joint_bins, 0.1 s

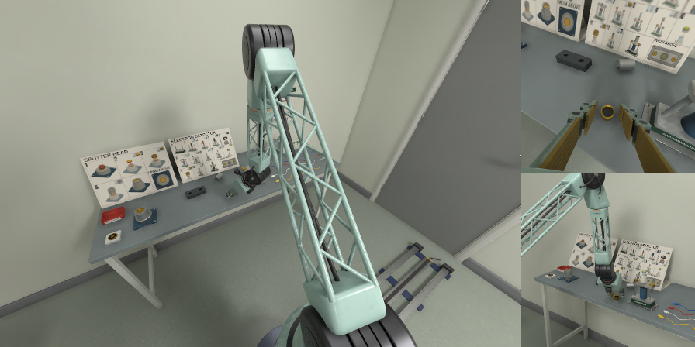R joints 13 49 125 143 37 5, 834 -65 32, 62 22 -75, 34 -94 0, 55. Torso joints 153. Base. Camera 56 168 776, 69 -39 -61, -49 -87 0

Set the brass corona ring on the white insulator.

128 128 128 127 128 129 22 128 128 128 128
